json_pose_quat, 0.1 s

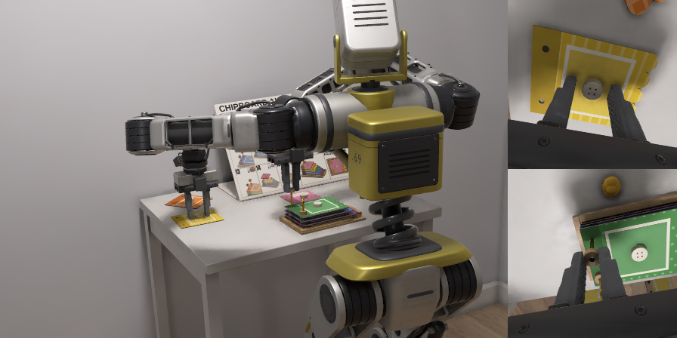R 307 92 99, 0 1 -100, 15 -99 -1, 16. L 448 314 16, 0 0 -100, 9 -100 0, 36. Base. Camera -1269 672 653, 92 -28 -29, -31 -95 -5
{"right": {"position": [0.307, 0.092, 0.099], "rotation": [0.003, -0.997, -0.073, 0.001], "gripper": 0.016}, "left": {"position": [0.448, 0.314, 0.016], "rotation": [0.001, -0.999, -0.045, -0.001], "gripper": 0.036}, "base": [0.000, 0.000, 0.000]}

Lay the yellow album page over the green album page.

{"right": {"position": [0.307, 0.092, 0.078], "gripper": 0.009}, "left": {"position": [0.448, 0.314, 0.015], "rotation": [0.001, -0.999, -0.045, -0.002], "gripper": 0.000}}
